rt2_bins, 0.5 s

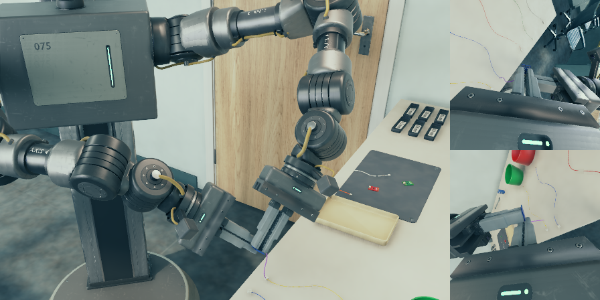R 599 306 132, 22 81 -54, 34 -58 -74, 2. L 615 317 145, 35 -58 -74, -24 -82 52, 6. Camera 1181 144 645, -86 17 -48, 19 98 0

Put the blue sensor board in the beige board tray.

0 128 128 128 128 128 128 195 128 128 128 128 128 128 255
